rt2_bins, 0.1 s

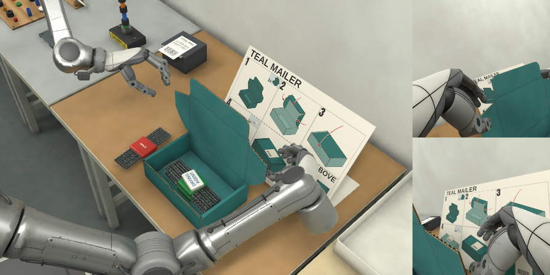R 768 -284 148, -16 76 -63, 91 36 20, 51, tips 13 17 134, 24 84 135, 7 84 136, -11 84 131. L 590 16 251, 45 -45 -77, -86 1 -51, 29, tips 15 -28 134, 25 -73 135, 7 -74 135, -11 -74 132. Base. Camera 257 -841 1047, 33 59 -74, 87 -49 0

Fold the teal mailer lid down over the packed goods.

0 128 128 128 128 128 128 129 128 128 128 128 128 128 128 128 128 128 128 128 137 109 139 130 120 130 183 128 128 128 128 128 128 128 128 128 128 128 128 128 128 128
